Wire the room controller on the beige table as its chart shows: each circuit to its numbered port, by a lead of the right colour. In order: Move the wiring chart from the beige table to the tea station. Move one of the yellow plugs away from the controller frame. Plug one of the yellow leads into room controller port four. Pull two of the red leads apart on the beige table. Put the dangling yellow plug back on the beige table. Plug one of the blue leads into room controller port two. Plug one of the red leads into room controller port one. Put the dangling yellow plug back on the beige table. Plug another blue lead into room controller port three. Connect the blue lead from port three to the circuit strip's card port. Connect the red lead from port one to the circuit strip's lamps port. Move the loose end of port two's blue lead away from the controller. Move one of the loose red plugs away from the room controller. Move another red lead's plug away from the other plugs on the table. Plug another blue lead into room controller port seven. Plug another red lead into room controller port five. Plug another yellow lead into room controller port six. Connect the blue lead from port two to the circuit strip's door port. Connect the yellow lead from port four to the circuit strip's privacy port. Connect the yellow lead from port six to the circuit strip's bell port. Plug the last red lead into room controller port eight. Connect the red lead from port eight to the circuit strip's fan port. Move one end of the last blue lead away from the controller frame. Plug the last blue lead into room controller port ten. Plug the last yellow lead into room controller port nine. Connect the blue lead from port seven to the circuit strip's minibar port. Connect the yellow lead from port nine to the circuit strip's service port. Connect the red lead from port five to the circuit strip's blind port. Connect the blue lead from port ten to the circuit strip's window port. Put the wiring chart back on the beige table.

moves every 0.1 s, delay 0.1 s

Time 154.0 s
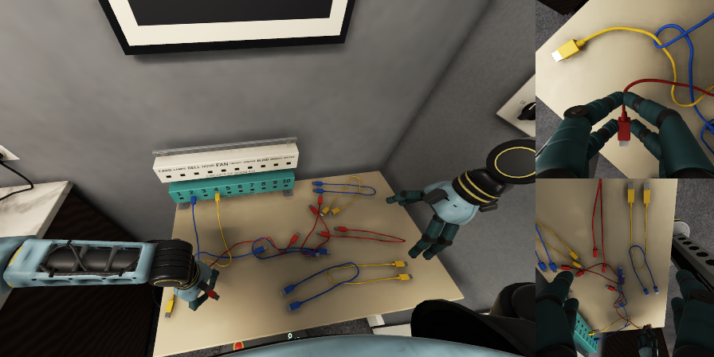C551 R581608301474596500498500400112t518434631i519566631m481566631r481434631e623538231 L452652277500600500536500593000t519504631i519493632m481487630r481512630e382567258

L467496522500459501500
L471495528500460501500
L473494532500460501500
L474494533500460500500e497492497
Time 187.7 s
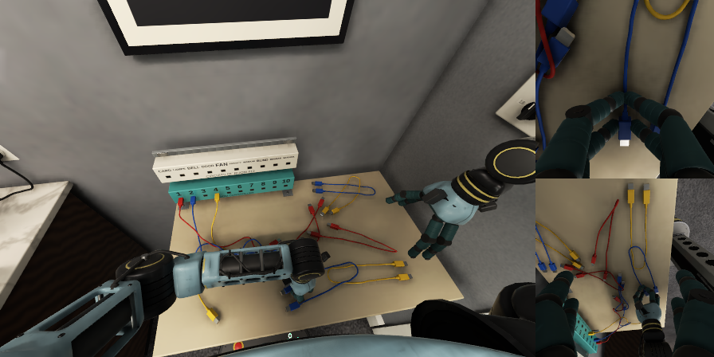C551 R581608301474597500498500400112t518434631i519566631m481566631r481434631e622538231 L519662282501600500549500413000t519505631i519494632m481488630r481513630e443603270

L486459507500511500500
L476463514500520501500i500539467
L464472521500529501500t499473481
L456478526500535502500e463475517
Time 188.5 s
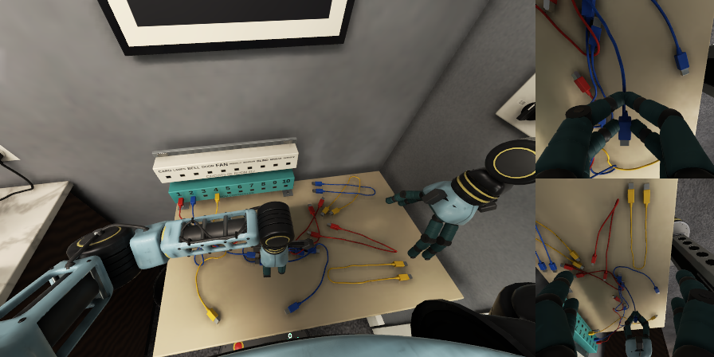C551 R581608301474596500498500400112t518434631i519566631m481566631r481434631e622538231 L499643294500600500491500400000t519504631i519495632m481488630r481513630e422590278

L447497529501540501500
L446499529501540502500
L446500529501540502500i500539468
L445502530501540502500
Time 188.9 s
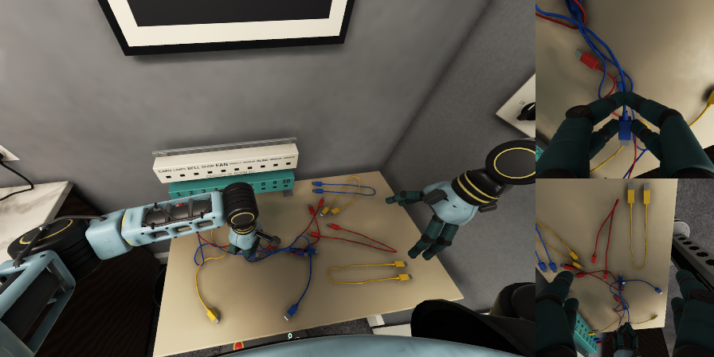C551 R581608300474596500498500400112t518434631i519566631m481566631r481434631e622538231 L481642305499600501446500416000t519504631i519495632m481488630r481513630e408583276

L445504530501540501500
L445506531501540501500t500473482
L445507531502539501500e476483489
L447508532502537501500
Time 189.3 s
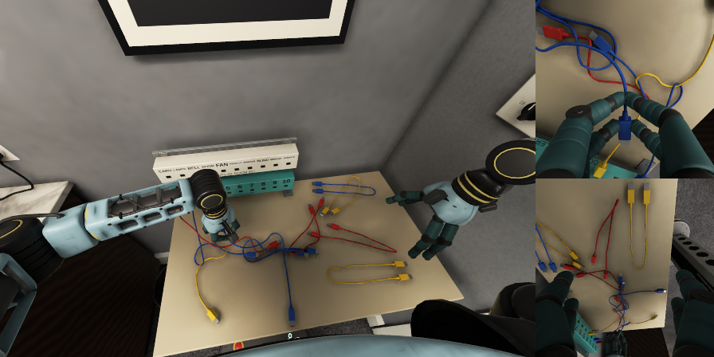C551 R581608300474596500498500400112t518434631i519566631m481566631r481434631e622538231 L462644316499600502413500450000t519504631i519495632m481488630r481513630e398577272

L456509534502530501500
L467510535501522501500
L479510532501513500500
L489508525
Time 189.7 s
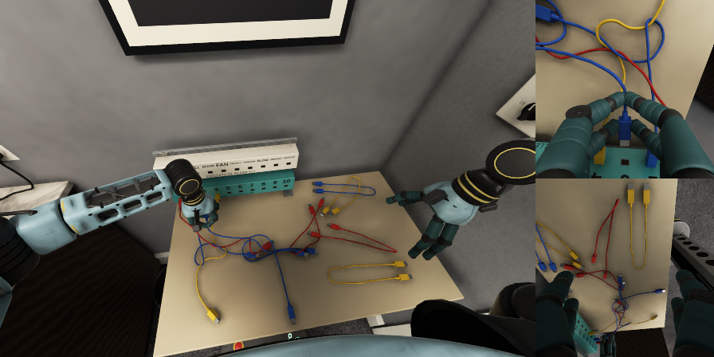C551 R581608300474597500498500400112t518434631i519566631m481566631r481434631e623538231 L448647328499600503402500482000t519504631i519495632m481488630r481513630e397575272

L496505515
hold
hold
hold
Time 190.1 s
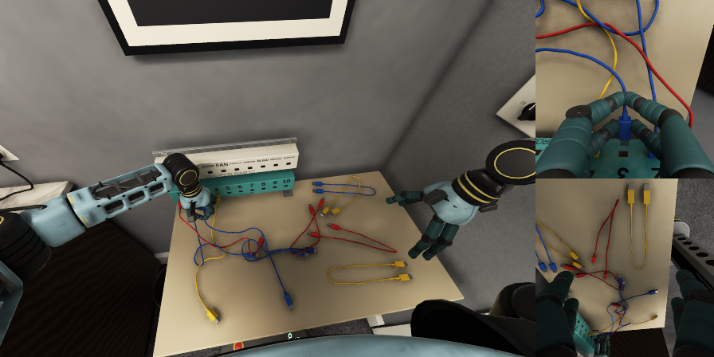C551 R581608300474597500498500400112t518434631i519566631m481566631r481434631e622538230 L446649333500600504401500485000t519504631i519495632m481488630r481513630e399576273

hold
hold
hold
hold
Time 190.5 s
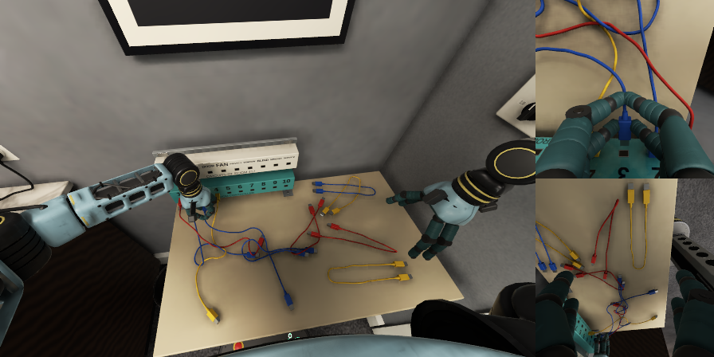C551 R581608300474597500498500400112t518434631i519566631m481566631r481434631e622538230 L446649333500600504401500485000t519504631i519495632m481488630r481513630e399576273

L500499499
hold
hold
hold
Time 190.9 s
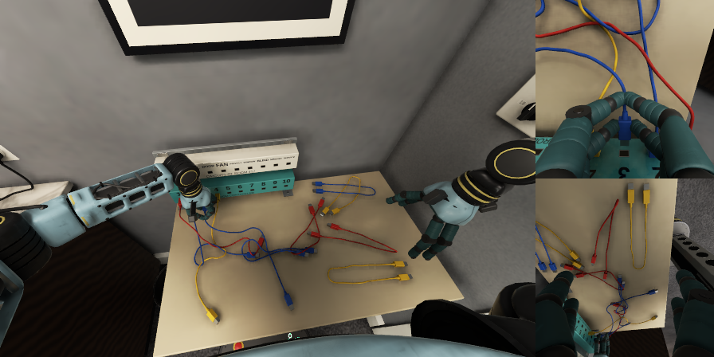C551 R581608300474597500498500400112t518434631i519566631m481566631r481434631e622538231 L446649333500600504401500485000t519504631i519495632m481488630r481513630e399576273

L499499504499499500500
L499498508497498500500
L499498510
L499499509
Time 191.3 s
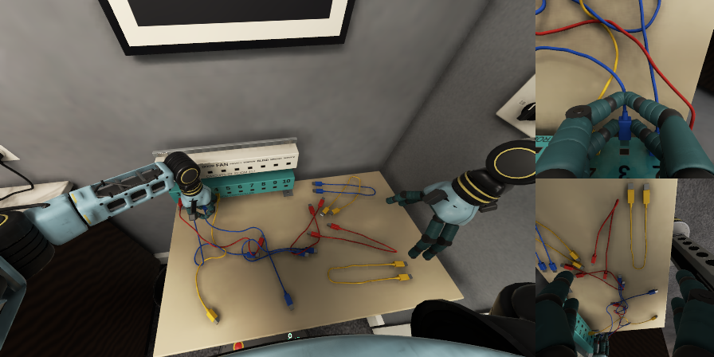C551 R581608300474597500498500400112t518434631i519566631m481566631r481434631e622538231 L446649335500600502401500484000t519504631i519495632m481488630r481513630e401576275

L498499507
L498499505
L498499505
L499500504
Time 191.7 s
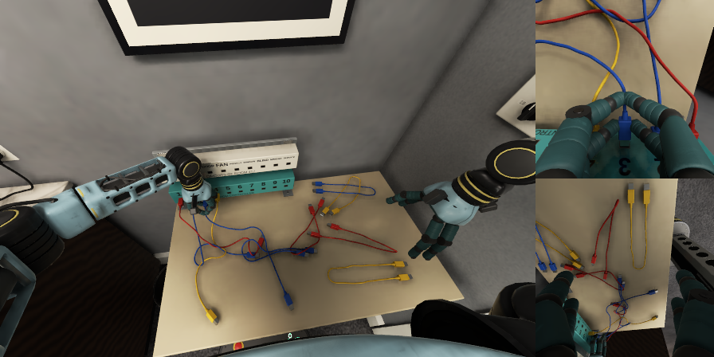C551 R581608300474597500498500400112t518434631i519566631m481566631r481434631e622538230 L446649338500600501401500484000t519504631i519495632m481488630r481513630e403576276

hold
hold
hold
hold
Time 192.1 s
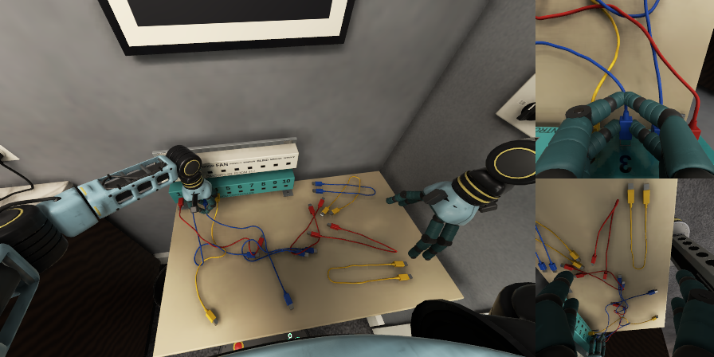C551 R581608300474597500498500400112t518434631i519566631m481566631r481434631e622538231 L446649339500600501401500484000t519504631i519495632m481489630r481511629e403576277

hold
L498499500
L498499503
L498499506
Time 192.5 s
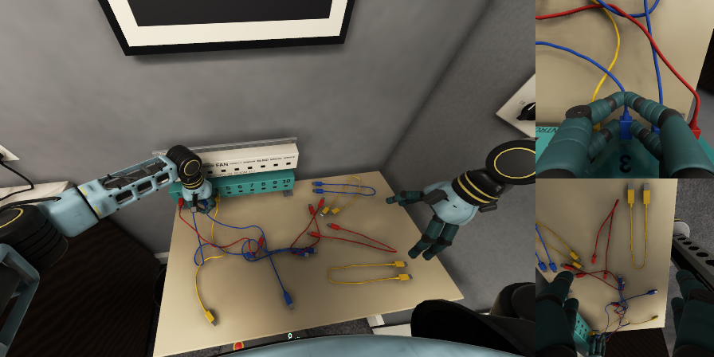C551 R581608300474597500498500400112t518434631i519566631m481566631r481434631e622538231 L446649339500600501401500484000t519504631i519495632m481489630r481511630e403576277

L497499510
L497499512
L497499511
L497500510
